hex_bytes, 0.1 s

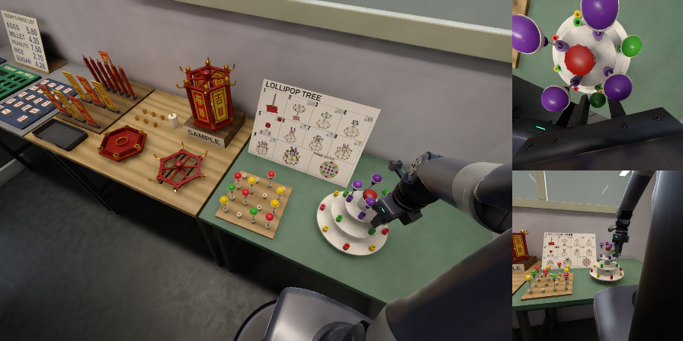R 338 585 277, -2 100 4, 94 0 35, 33. Base. Camera 757, 0 80 61, 100 0 0

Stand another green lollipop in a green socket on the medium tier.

800800800800800800A12800800800
